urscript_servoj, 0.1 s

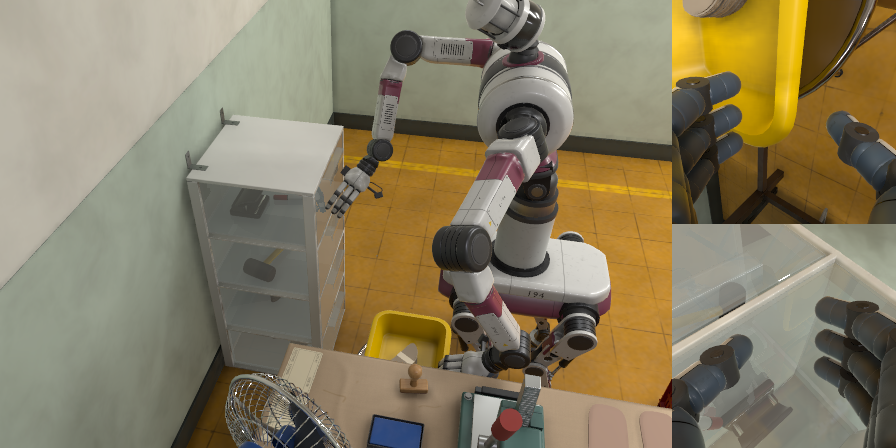R joints 111 0 31 93 -21 28 -71, 617 78 719, 48 61 -63, -15 77 63, 42, tips 0 -30 145, 23 29 147, 0 29 147, -23 28 146. L joints 80 66 -5 96 -69 65 -2, 198 545 563, 55 -8 -83, -84 1 -55, 57, tips 0 38 145, 23 -36 147, 0 -36 147, -23 -36 146. Torso joints 140. Camera 256 1546 1882, 19 -75 -63, -97 -23 -2
servoj([1.9419, 0.0030, 0.5376, 1.6220, -0.3714, 0.4941, -1.2412]) # right
rq_move(171) # right
set_thumb([0.000, -0.030, 0.145]) # right
set_index([0.023, 0.029, 0.147]) # right
set_middle([0.000, 0.029, 0.147]) # right
set_ring([-0.023, 0.028, 0.146]) # right
servoj([1.3938, 1.1508, -0.0881, 1.6784, -1.2102, 1.1263, -0.0432]) # left
rq_move(139) # left
set_thumb([0.000, 0.038, 0.145]) # left
set_index([0.023, -0.036, 0.147]) # left
set_middle([0.000, -0.036, 0.147]) # left
set_ring([-0.023, -0.036, 0.146]) # left
set_torso([0.140])

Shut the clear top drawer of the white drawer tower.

servoj([1.9521, -0.0049, 0.5287, 1.6589, -0.3527, 0.5276, -1.2458]) # right
rq_move(170) # right
set_thumb([0.000, -0.031, 0.144]) # right
set_ring([-0.023, 0.027, 0.146]) # right
servoj([1.3929, 1.1510, -0.0877, 1.6780, -1.2105, 1.1268, -0.0429]) # left
rq_move(153) # left
set_thumb([0.000, 0.033, 0.145]) # left
set_index([0.023, -0.031, 0.147]) # left
set_middle([0.000, -0.031, 0.147]) # left
set_ring([-0.023, -0.031, 0.146]) # left
